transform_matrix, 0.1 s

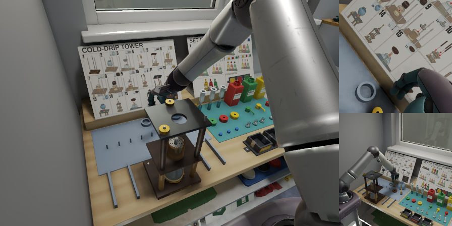R 687 -19 887, -1 0 -100, 93 36 -1, 43, tips 15 18 124, 24 76 125, 6 76 125, -10 40 66, -21 39 59. Base. Camera 93 226 1383, 69 -36 -63, -41 -91 6
matrix: -0.356 0.935 -0.007 0.687 0.935 0.356 -0.002 -0.019 0.001 -0.007 -1.000 0.887; gripper: 0.043; thumb: 0.015 0.018 0.124; index: 0.024 0.076 0.125; middle: 0.006 0.076 0.125; ring: -0.010 0.040 0.066; little: -0.021 0.039 0.059
base: 0.000 0.000 0.000

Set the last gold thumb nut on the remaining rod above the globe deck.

matrix: -0.355 0.935 -0.001 0.690 0.935 0.355 -0.002 -0.020 -0.001 -0.002 -1.000 0.854; gripper: 0.044; thumb: 0.014 0.019 0.124; ring: -0.010 0.040 0.065
